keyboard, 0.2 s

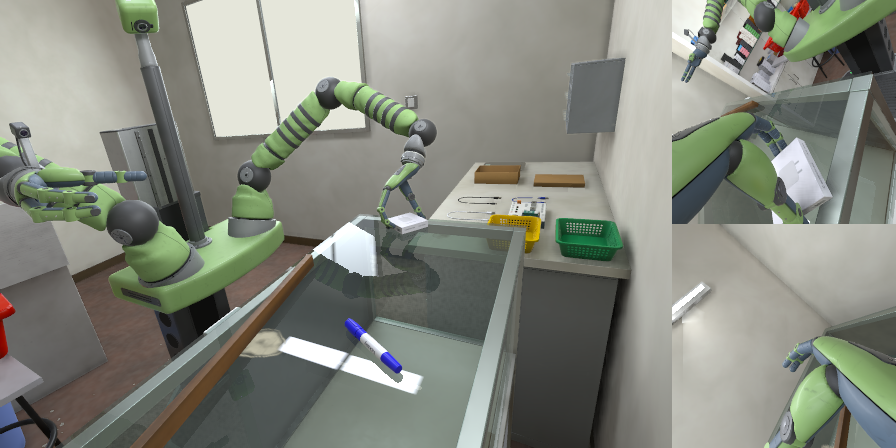R -323 93 490, 99 13 5, 5 3 -100, 118, tips 15 -28 141, 23 110 144, 6 110 144. L 154 365 946, 13 95 -29, 91 0 40, 90, tips 15 13 146, 23 -94 144, 6 -91 144. Camera 385, -4 35 94, 99 12 0

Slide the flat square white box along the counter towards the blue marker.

L> f1 x17 thumb 0 4 0 index 0 4 0 middle 1 -1 0
